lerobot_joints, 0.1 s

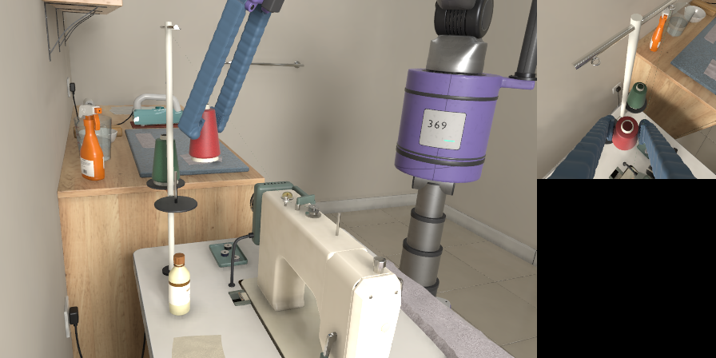R joints 16 57 63 -30 61 97, 857 -429 373, -9 -43 -90, -99 15 2, 52. Torso joints 384. Camera 1633 52 550, -88 -37 -31, -41 91 5
{"j1.pos": 16.4, "j2.pos": 56.9, "j3.pos": 63.0, "j4.pos": -29.7, "j5.pos": 61.2, "j6.pos": 96.7, "grip.pos": 27, "t1.pos": 384.0}

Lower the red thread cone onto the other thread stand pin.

{"j1.pos": 17.1, "j2.pos": 60.8, "j3.pos": 54.7, "j4.pos": -30.1, "j5.pos": 63.3, "j6.pos": 94.2, "grip.pos": 22, "t1.pos": 384.0}
